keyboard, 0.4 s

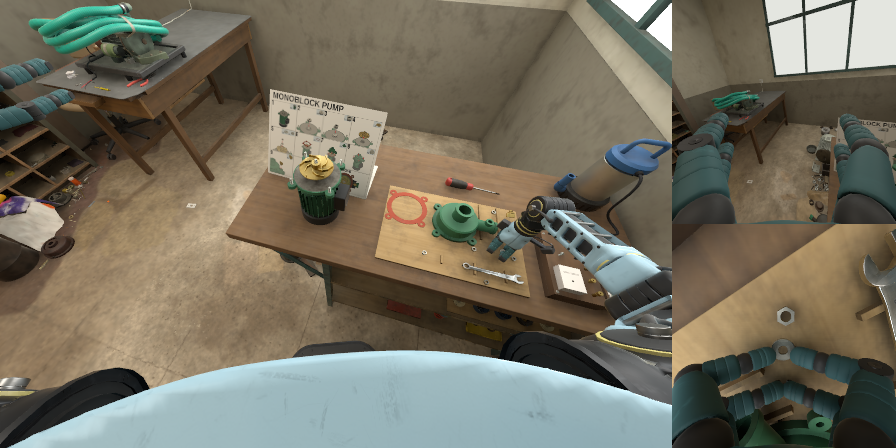R 530 673 326, 0 100 -1, -71 0 -70, 11, tips 19 -14 109, 19 13 109, -19 6 108, -19 -7 108. L -456 147 321, -12 7 99, 98 14 11, 112, tips 19 66 131, 19 -66 131, -19 -66 131, -19 66 131. Base. Camera 675, 0 84 54, 100 0 0

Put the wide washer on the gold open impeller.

R> r18 x11
